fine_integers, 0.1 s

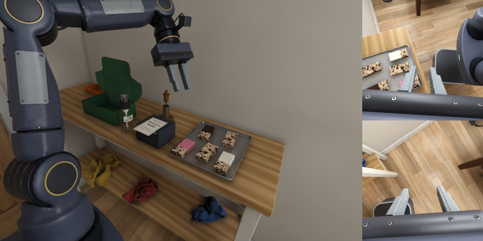R 440 -452 195, 31 -2 -95, -6 -100 0, 56. L 429 214 279, 0 -57 -82, -100 0 0, 26. Base. Camera 122 -207 460, 52 70 -49, 82 -57 6
44026,-45205,19491,30929,-915,4915,5600,42897,21386,27950,18731,-18769,5922,2600,0,0,0

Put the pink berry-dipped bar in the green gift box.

44030,-45158,19507,30911,-910,4917,5600,42908,21443,27940,18720,-18761,5944,2600,-105,1621,143
